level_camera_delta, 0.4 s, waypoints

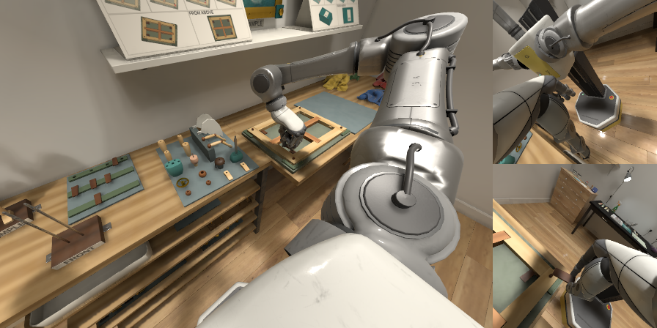R 155 382 463, 1 100 4, 78 1 -63, 6, tips 16 34 134, 18 64 136, 7 49 68, -11 46 61. L -440 282 -106, 0 100 0, -99 0 12, 104, tips 9 10 133, 25 -112 135, 6 -113 135, -11 -113 131. Base. Head -38 46. Camera 501, 0 72 70, 100 0 0

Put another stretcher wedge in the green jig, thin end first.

R630501602500461500494t504519494i502482494m500500500r500501499 L499500500500499500500 B500500500
